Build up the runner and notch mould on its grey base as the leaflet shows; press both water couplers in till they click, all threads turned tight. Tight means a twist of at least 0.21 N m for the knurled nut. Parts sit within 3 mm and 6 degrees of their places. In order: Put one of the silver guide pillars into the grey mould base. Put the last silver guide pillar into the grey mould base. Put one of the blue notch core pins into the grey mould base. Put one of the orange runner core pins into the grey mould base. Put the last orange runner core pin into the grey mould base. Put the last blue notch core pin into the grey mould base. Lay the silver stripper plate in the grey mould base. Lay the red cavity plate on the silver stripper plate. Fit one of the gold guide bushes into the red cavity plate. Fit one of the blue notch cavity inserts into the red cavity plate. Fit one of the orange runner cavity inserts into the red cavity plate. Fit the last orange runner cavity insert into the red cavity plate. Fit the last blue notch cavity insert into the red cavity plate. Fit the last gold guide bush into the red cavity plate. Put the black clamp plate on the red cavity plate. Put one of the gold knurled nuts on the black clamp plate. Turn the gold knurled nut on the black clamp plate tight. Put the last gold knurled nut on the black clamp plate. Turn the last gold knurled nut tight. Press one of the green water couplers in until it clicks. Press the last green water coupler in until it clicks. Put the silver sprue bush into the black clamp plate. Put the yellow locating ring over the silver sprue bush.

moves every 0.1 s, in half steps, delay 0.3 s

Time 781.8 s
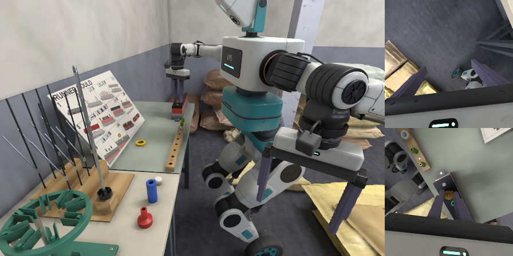C526 R479589514500600499429500570027e505528585 L552585326500600500416500555128e622539344

R500500500500608498500e498494500
R500500500500608500500 Le498504500
R500500500500608500500
R500500500500608500500
R500500500500608500500e500494502
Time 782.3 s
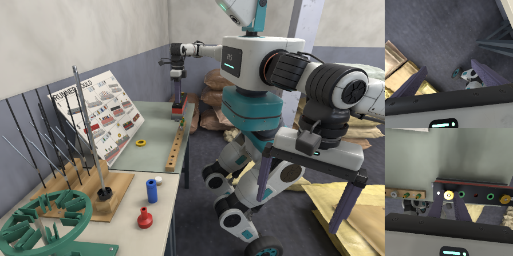C526 R479589514500600500524500597027e505528585 L552585326500600500416500555128e623538344

R500500500500608500500
R500500500500608500500
R500498500500608500500
R500498500500608500500
R500498500500608500500
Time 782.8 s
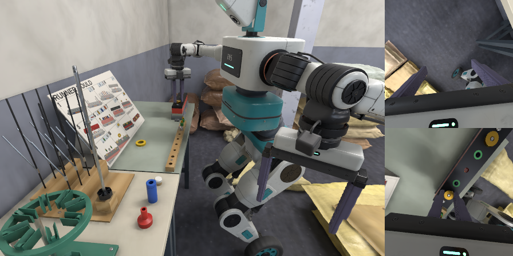C526 R479589514500600500596500529027e505527585 L552585326500600500416500555128e622539344

R500498500500608500500e500494502
R500498500498608500500
R500498500498608500500
R500498500500608500500
R500498500500608498500
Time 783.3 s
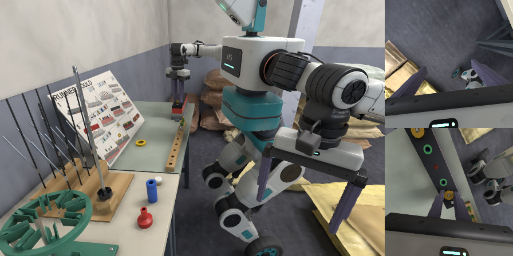C526 R479589514500600500574500432027e505528585 L552585326500600500416500555128e622539344

R500498500498608500500
R500498500500608500500e503494503 Le502500500
R500498500500608500500
R500498500500608500500
R500498500500608500500
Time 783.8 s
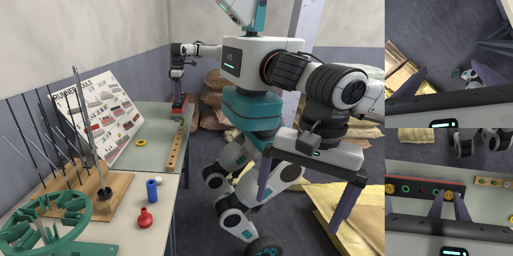C526 R479589514500600500479500402027e505528585 L552585326500600500416500555128e622539344

R500498500500608500500
R500498500500610500500
R500498500500602500500e502494500 Le502500500
R500498500500566500500
hold
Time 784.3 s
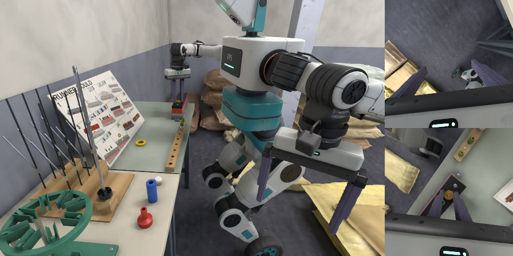C526 R479589514500600500406500467027e505528585 L552585326500600500416500555128e622539344

hold
hold
R500500500500502500511
hold
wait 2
R500500500500478500500
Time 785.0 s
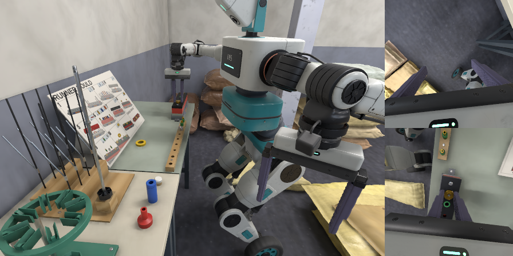C526 R479589514500600500400500504027e505527585 L552585326500600500416500555128e622539344

R500500500500436500500
R500500500500408500500
R500500500500402500500
R500500500500400500500
R500500500500398500500
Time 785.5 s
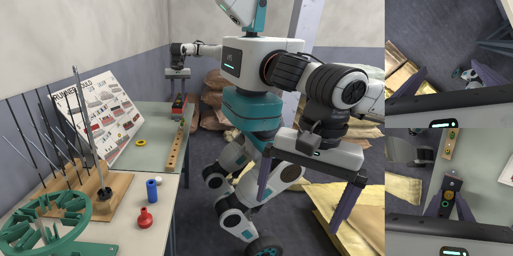C526 R479589514500600500402500482038e505527585 L552585326500600500416500555128e622539344

R500500500500400500500e500496502
R500500500500400500500
R500500500500400500500
R500500500500400500500
R500500500500398500500
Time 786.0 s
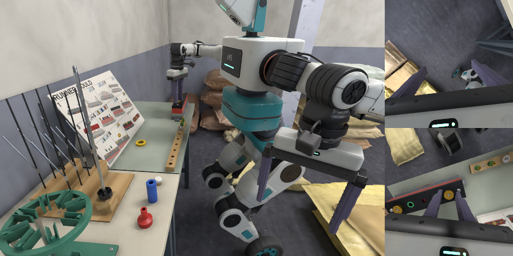C526 R479589514500600500458500409038e505527585 L552585326500600500416500555128e622539344

R500500500500398500500
R500500500500400500500e503494503 Le502500500
R500500500500400500500
R500500500498400500500
R502500500498400500500
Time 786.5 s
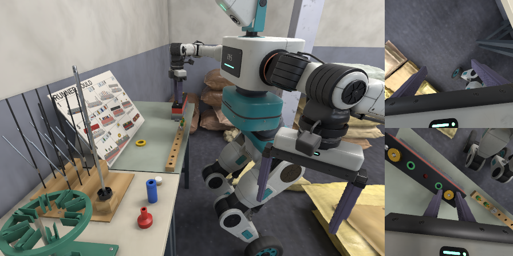C526 R479589514500600500552500414038e505528584 L552585326500600500416500555128e623539344

R500500500500400500500
R500500500500398500500
R500500500500422500500
R500500500500464500500
R500500500
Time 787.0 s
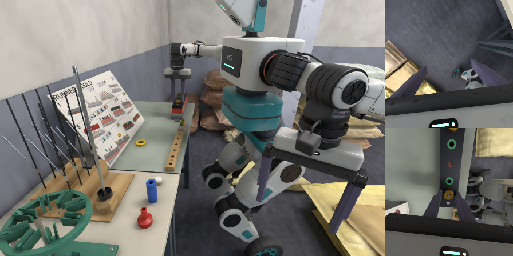C526 R479589514500600500600500493038e505528585 L552585326500600500416500555128e623538344

hold
hold
hold
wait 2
R500502500
hold
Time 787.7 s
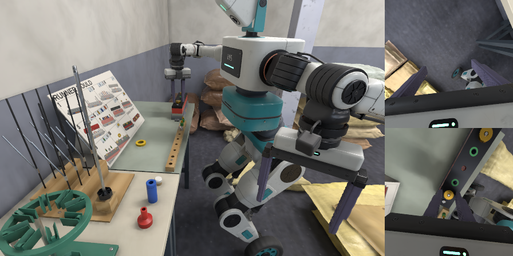C526 R479589514500600500596500529038e505528585 L552585326500600500416500555128e623538344

hold
hold
R500500500500500500462
hold
hold
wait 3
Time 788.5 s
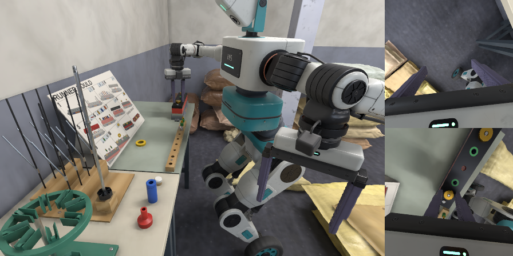C526 R479589514500600500596500529027e505528585 L552585326500600500416500555128e623538344

R500500500500522500500
R500500500500560500500e500494502
R500500500500568500500
R500500500500540500500
hold
hold
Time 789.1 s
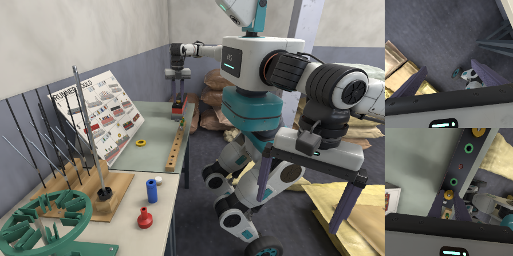C526 R479589514500600500600500509027e505528585 L552585326500600500416500555128e623538344

R500500500500502500513
hold
hold
hold
hold
hold
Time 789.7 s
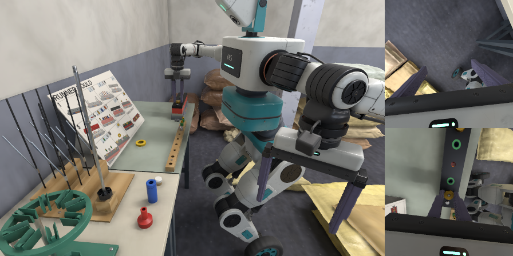C526 R479589514500600500600500492028e505528585 L552585326500600500416500555128e623539344

R500490500
R500478500
R502468492
R506464481
R511470459
R517482440
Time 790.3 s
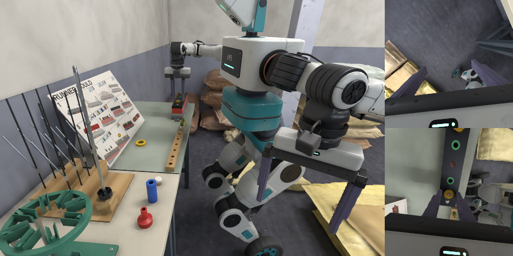C526 R479587514500600499600500492040e505527585 L552585326500600500416500555128e623538344

R521498423e431488440
R523514415
R522530421
R518542436
R511550457
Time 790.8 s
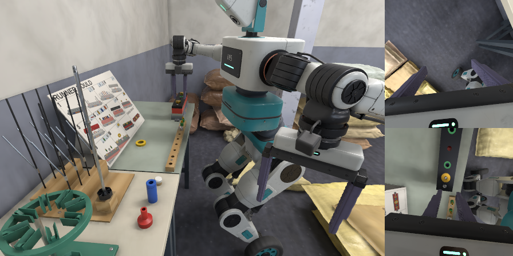C526 R482581501500600500600500492040e492524575 L552585326500600500416500555128e623538344

R506552475
R503540488
R500526498
R500512500
hold
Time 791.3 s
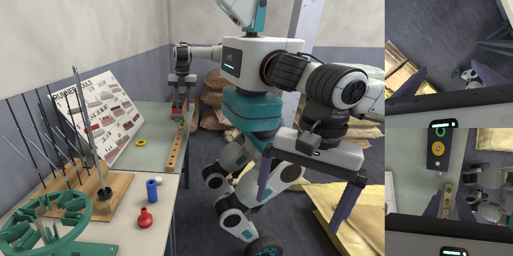C526 R486592486500600500600500492040e481529561 L552585326500600500416500555128e623538344

hold
R500508500
R500516500502498500500
R500520500
R500522500
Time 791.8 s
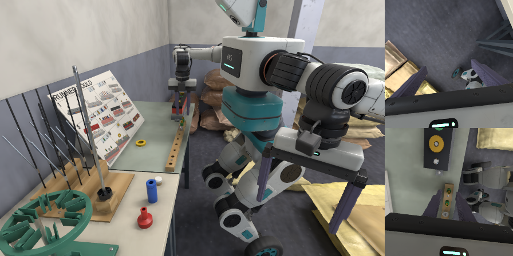C526 R487596486500600500600500492040e481531561 L552585326500600500416500555128e623539344

R500520500
R500514500
hold
R500502500
hold
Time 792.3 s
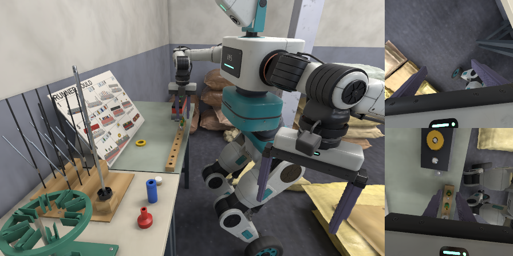C526 R487601486500600501600500493040e481534560 L552585326500600500416500555128e623539344

hold
R500500500500500500460
hold
hold
hold
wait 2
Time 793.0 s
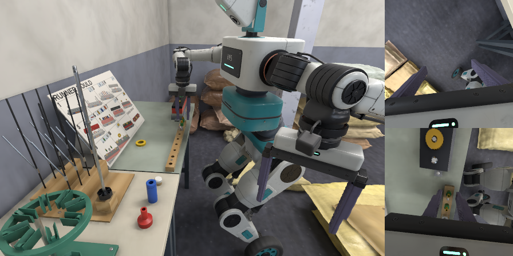C526 R487602486500600501600500493031e481534560 L552585326500600500416500555128e623539344

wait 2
R500488500
R500472500
R499450504
R500430510500500500500e504460511
R498420526e517454526 Le500500500
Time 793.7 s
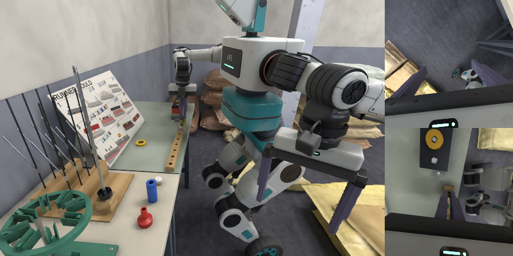C526 R487601486500600501600500493008e481534560 L552585326500600500416500555128e623539344

R496420546
R494430566
R493442580
R492454590
R492464594
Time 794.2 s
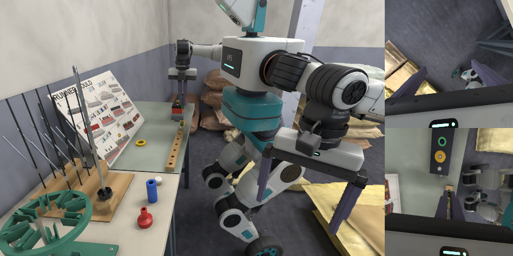C526 R486582491499600500600500493008e485524566 L552585326500600500416500555128e623539344

R491476598
R490486602
R492496603
R492508601
R490522592
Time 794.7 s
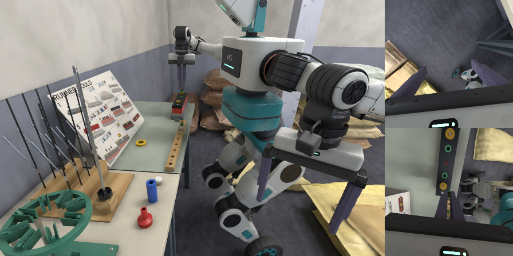C526 R484570516500600499600500493008e506523585 L552585326500600500416500555128e623539344

R493534580
R494548556
R497554532
R499544514
R499528504
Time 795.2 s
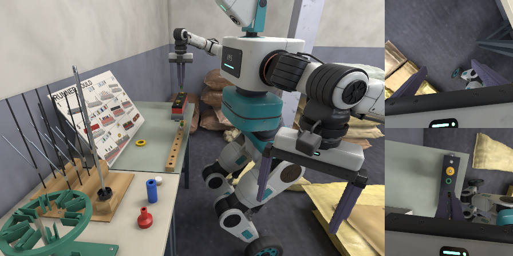C526 R481574542500600500600500493008e531526595 L552585326500600500416500555128e623539344

R500514500
hold
hold
hold
hold
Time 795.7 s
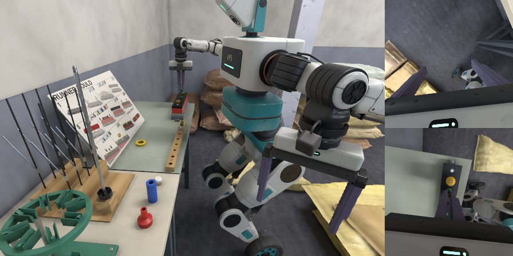C526 R481584546500600500600500493008e537526596 L552585326500600500416500555128e623539344

R498502500
R498506500
R500508500500504500500
R500506500500516500500
R500504500500528500500e498506502
R500502500500534500500
R500502500500536500500
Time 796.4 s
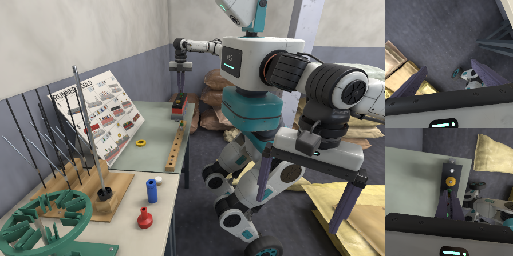C526 R481585546500600501599500489008e537526596 L552585326500600500416500555128e623539344

R500504500500528500500
R500504500500520500500
hold
hold
hold
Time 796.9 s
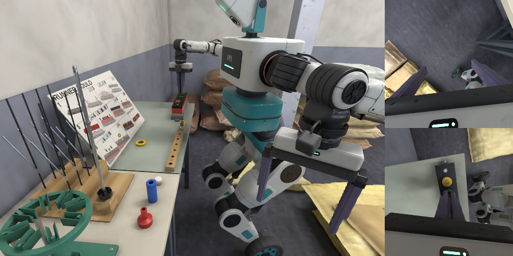C526 R481586546500600500592500461008e537526596 L552585326500600500416500555128e622539344

R500506500
R500512500
R500514500
R500518500500502500500
R500520500
R500520500
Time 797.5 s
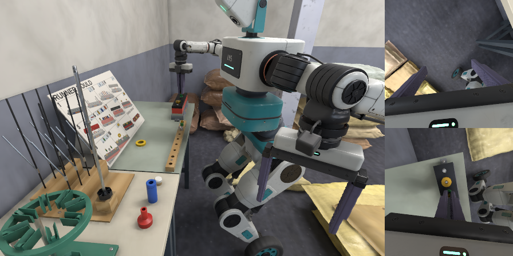C526 R481587546500600500591500459008e537526596 L552585326500600500416500555128e622539344

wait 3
R500516500
R500510500
R500504500
R500498500
R500494500
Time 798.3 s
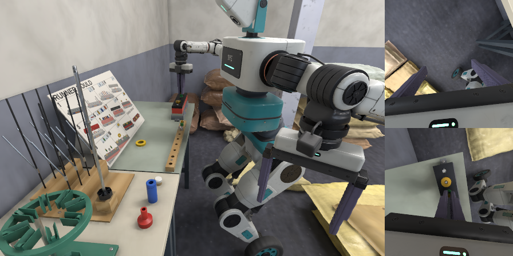C526 R481587546500600501591500458008e537526596 L553586326500600500416500555128e623539344

R500492500
hold
hold
R500492500500500500514
hold
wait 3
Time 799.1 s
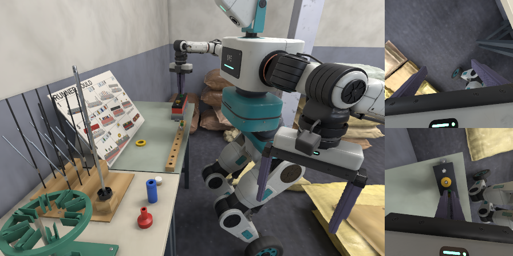C526 R481587546500600500591500458008e537526596 L552585326500600500416500555128e622539344

hold
hold
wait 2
R500490500500500500504
R500476498
R499460494500498500500
